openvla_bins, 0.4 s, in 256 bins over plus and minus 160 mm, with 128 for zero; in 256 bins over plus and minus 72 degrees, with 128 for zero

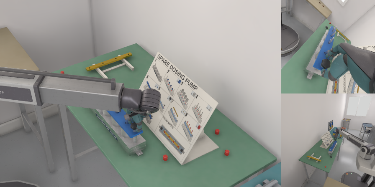R -23 125 1571, 2 78 62, -43 -56 71, 42, tips 15 19 121, 24 76 123, 6 76 122, -8 31 78, -18 33 70. Base. Camera 1220, -1 -78 -63

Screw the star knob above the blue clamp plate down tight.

128 128 128 128 127 127 109 128 130 128 128 126 128 128 126 128 128 128 128 128 128 128 128 128 128
